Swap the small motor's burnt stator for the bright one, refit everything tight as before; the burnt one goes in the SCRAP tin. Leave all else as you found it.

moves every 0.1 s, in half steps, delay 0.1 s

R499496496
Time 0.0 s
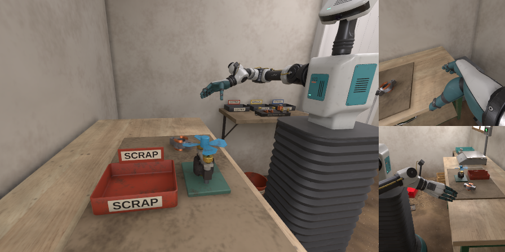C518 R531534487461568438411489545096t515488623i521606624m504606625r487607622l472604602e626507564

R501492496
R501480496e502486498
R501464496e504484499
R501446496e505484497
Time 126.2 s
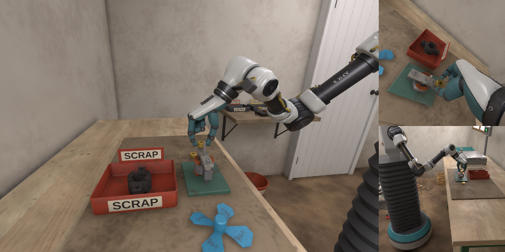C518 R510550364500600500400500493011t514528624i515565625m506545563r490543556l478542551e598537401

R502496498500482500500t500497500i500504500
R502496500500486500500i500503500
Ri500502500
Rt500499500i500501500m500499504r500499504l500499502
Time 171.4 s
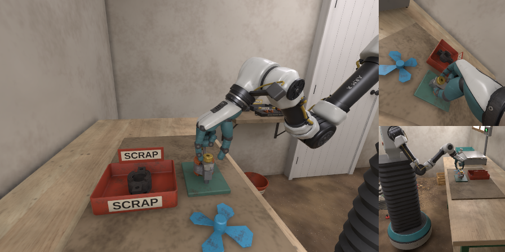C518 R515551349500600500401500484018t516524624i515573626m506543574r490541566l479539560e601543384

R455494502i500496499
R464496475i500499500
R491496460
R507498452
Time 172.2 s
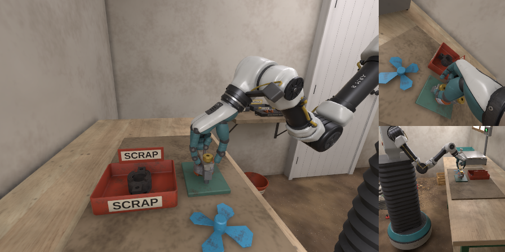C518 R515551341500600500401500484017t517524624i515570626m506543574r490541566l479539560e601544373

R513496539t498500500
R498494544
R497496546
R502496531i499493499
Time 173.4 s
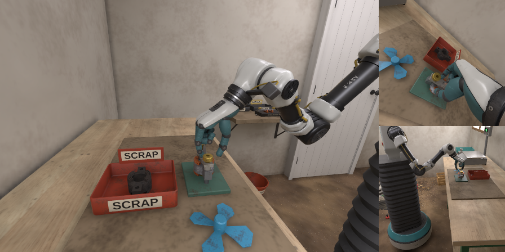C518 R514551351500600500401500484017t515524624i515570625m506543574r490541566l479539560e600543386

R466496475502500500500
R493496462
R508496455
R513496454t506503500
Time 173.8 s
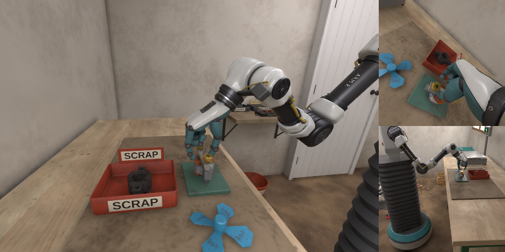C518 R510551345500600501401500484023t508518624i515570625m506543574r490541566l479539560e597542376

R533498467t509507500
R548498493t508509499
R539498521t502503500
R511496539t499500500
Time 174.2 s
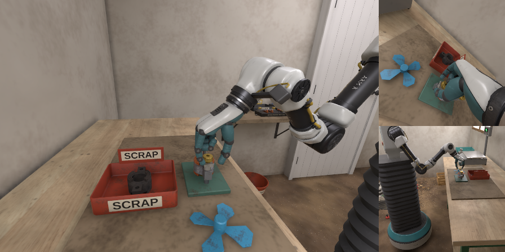C518 R516551342500600500401500484016t518525624i515570625m506543574r490541566l479539560e602545375

R497496546
R493498548t498499500
R475498526i500493499
R455496500
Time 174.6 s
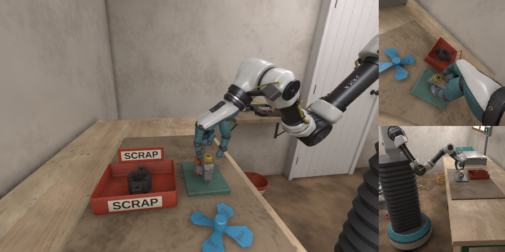C518 R514551351500600500401500484017t515524624i515570625m506543574r490541566l479539560e600543385

R466496473i500499500
R493496460
R509496453i500501500
R513496454t506502500
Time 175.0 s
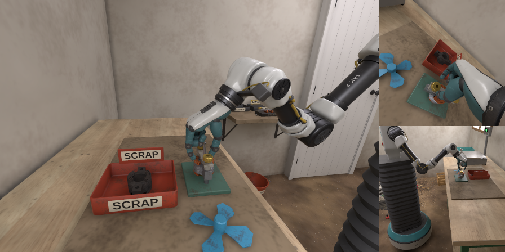C518 R510551345500600501401500484023t508518624i515569625m506543574r490541566l479539560e598542376

R532496469t510507500
R548498495t508509499
R537500521t501503500
R511496537t498500500
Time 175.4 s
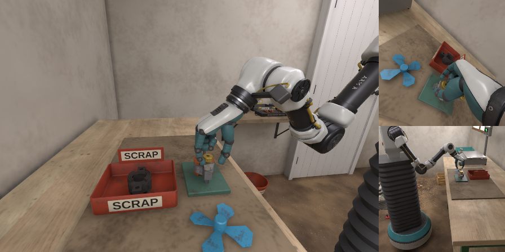C518 R516551343500600501401500484016t517525624i515570625m506543574r490541566l479539560e602545375

R498494544
R494498546t499499500i499496500
R474498528i499493499
R455496502
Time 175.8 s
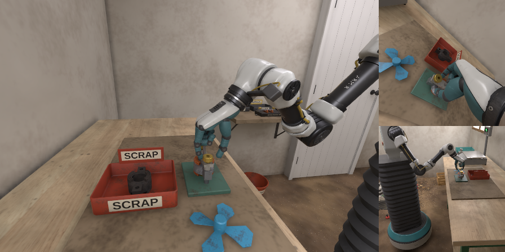C518 R514551351500600500401500484017t515524624i515570626m506543574r490541566l479539560e600543385

R466494475i500499500
R491496460
R509498453i500501500
R513496454
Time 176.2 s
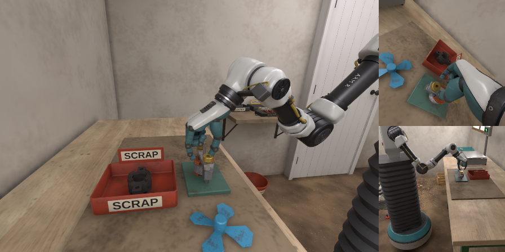C518 R510551345500600501401500484023t507519624i515570625m506543574r490541566l479539560e598542376

R533496467t510506500
R548496493t509509500
R537500519t503503500
R513498539t499500500
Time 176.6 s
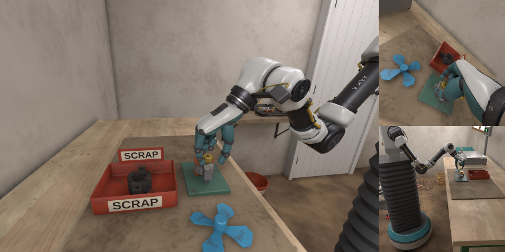C518 R516551342500600501401500484016t517525624i515570625m506543574r490541566l479539560e602545375

R497496546
R495498548t498499500i499498500
R489498524i499493499
R483496493i499494499
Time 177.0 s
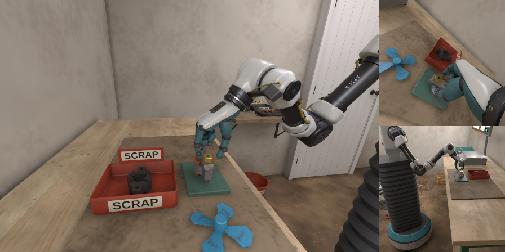C518 R515552350500600500401500484018t515524624i515571625m506543574r490541566l479539560e601543385

R487494471i500498500
R495496471500496500500i500501500
R501498484500470500500i500501500
R501496494500444500500
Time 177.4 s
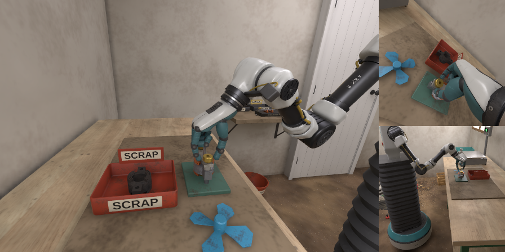C518 R513552345500600500403500477017t515524624i515570625m506543574r490541566l479539560e599543381

R502496502500428500500
R504496503500428500500
R504496501498454500500
R504494499498480502500
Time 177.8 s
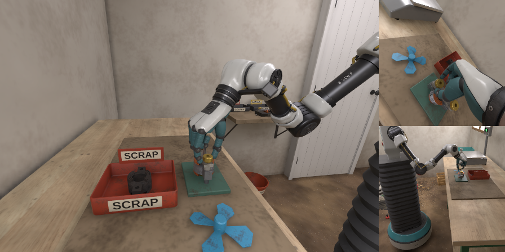C518 R513551346500600501421500438017t515524624i515570625m506543574r490541566l479539560e595538393

hold
hold
hold
R502498498500502500500t500505500i501490500
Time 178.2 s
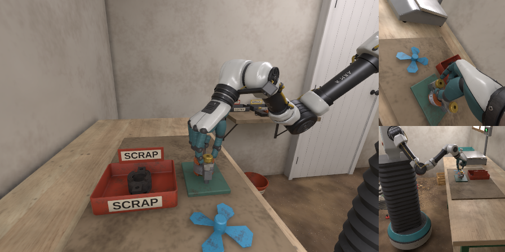C518 R513551346499600500423499437017t515524624i515570625m506543574r490541566l479539560e595537394

R502498498500504500500
R502498498500502500500t500505500i500495500
R502496498500498500500t500501499
Rt500509498i501491497m500500499r500500499l500500499
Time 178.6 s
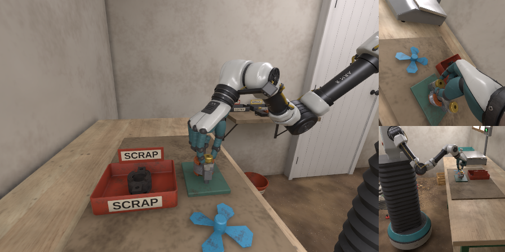C518 R513551346500600500422500437012t515527625i515565626m506543574r490541566l479539560e595537394

R502496498500500500500t502517495i503483494m500500497r500500497l500500497
R502496498500516500500t502521493i504478492l501500497
R502496498500532500500m500500497r500500497
R504496499500542500500t502521493m500500497r500500497l501501497
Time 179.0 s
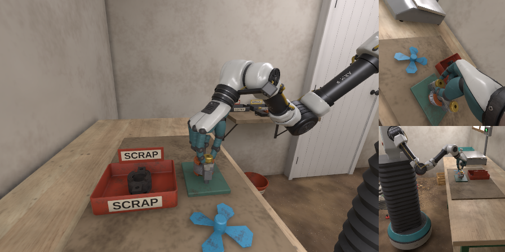C518 R513551346500600499416500445009t514528624i517563625m507543571r490541563l479539557e596539392

R504496499502544500500m500500497
R502496498502544500500t506521494m500500497r500500497l500500498
R502496500502544500500m500500497r500501497l500500498
R502496500500544500500
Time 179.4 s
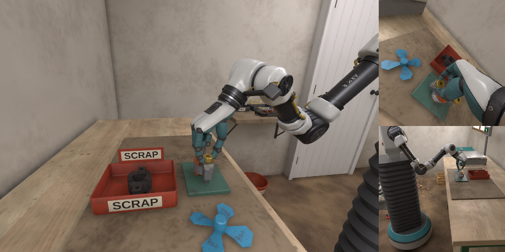C518 R513551345500600500404500473009t510528624i518562625m507543567r490541559l479539554e599542382

R504496501500542500500t510521493m500500497r500501497l500501498
R504496499500532500500
R504496499502522500500
R504496499502516500500t510521493m500501498r499501499l500501499
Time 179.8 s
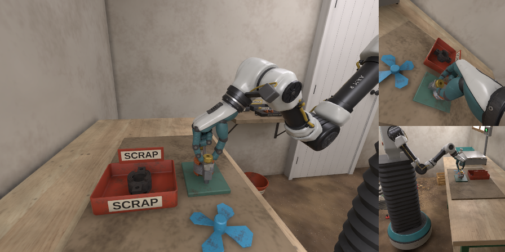C518 R513551346500600500400500496009t512529624i518563625m507543564r490542557l479540552e600544375

R504496499502514500500
R502496498500514500500t511521493m500501499r500501499
R502496498500514500500
R502496498500500500500
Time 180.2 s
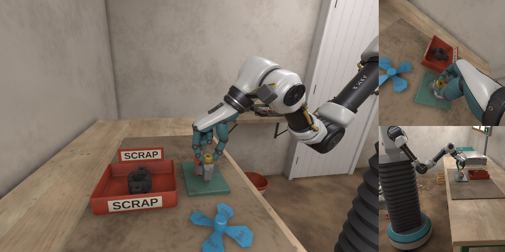C518 R513551346500600500400500505009t512529624i518562625m507545563r490543556l478541551e601544371

hold
hold
hold
Rt510521493i501480493l500501500
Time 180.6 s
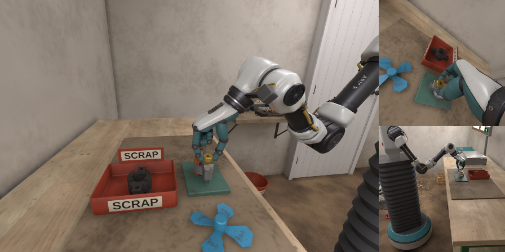C518 R513551346500600500400500502010t514529624i518562625m507545563r490543556l478541551e601544372

Rt510520494i501481493
Rt505510498i500491497
R504498501t499500500i501500500l500499500
R504496501t499498500i501502500
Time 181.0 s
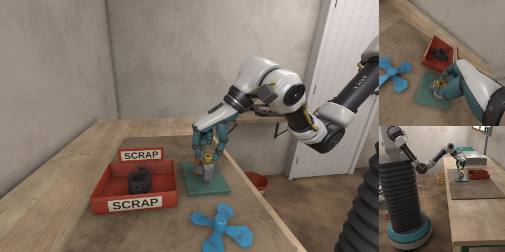C518 R513551345500600500400500502011t514528624i516563625m507545563r490543556l478542551e601544372

R504494501t500496500i501504500
R502482500t501493500i501507500m500499503r500498502l501500501
R502468498i499507500m500499507r500499504l501499503
R504460491499496504500t501497500m500498507r500497505l501498507
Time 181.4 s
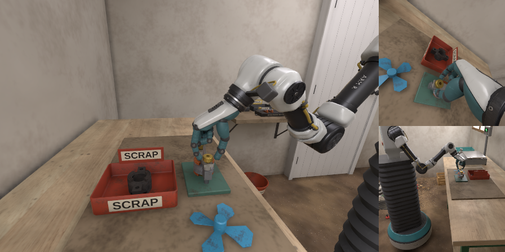C518 R513549346500600500400500503020t514521624i517571626m507544566r490541558l478541552e599543372

R508466477498488510500t501500500m500500506r500499506
R514482460497478516500i499500500m500500505l500500503
R518498448496474520500r500501503l500500502
R517510442496474522500r500500502
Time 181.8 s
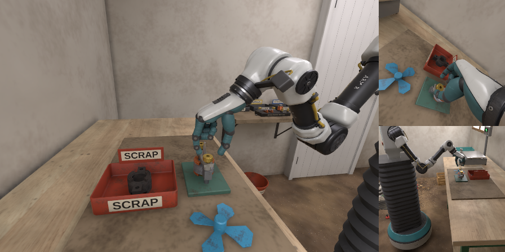C518 R514545339491600498401490490021t515521624i515572625m507543573r490540564l478539558e603545369

R517516442496474522500r500500502
R517520442496472522500l501500501
R517520444496472522500
R515520444496472522500
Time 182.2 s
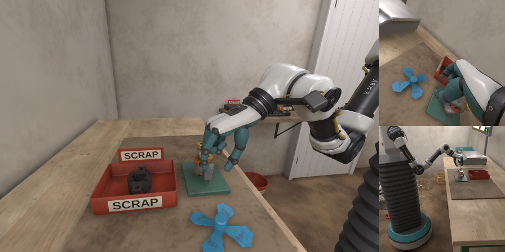C518 R517549327477597492407476472021t515521624i515572626m507543574r490540565l479539559e613549364

R515520444496474522500
R516520448496474520500
R515518452497478518500
R510510467498484512500
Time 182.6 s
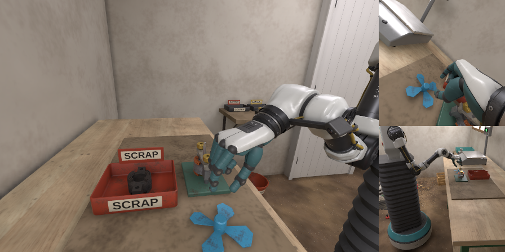C518 R519553317466593485417463458021t515521624i515572626m507543574r490540566l479539559e621552361

hold
R503498496500498502500
hold
hold
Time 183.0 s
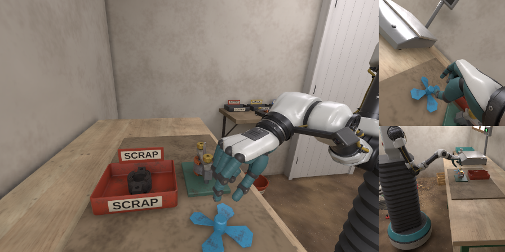C518 R519554315464592483420460455021t515521624i515572626m507543574r490540566l479539559e623552361

hold
hold
R503496496
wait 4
Rt500496501i500506501m499500506
Rt500485502i501517502m498507526
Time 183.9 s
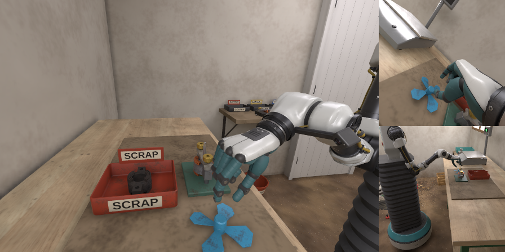C518 R520554314464592483420460455021t515521624i515573626m507543574r490540566l479539559e623552361

Rt500474501i504523501m497532545
Rt500473498i506522498m497556541
Rt501482496i507516496m500548523
Rm504532505
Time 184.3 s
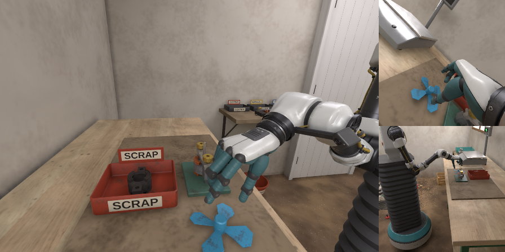C518 R520554314464592483420460455083t515493625i520598626m503585624r490540566l479539559e623552361

Rm503514500
Rt500498500m502507499
hold
hold
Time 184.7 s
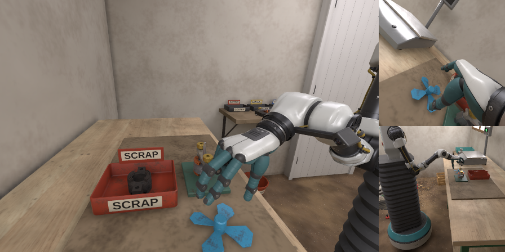C518 R520554314464592483420460455096t515487623i523601626m506606625r490540566l479539559e623552361

hold
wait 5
R496500497503500493500t500505501i500501500m500497500
R491504496507500483500t500517502i500491500m500488500
R487506493510500479500m500488500
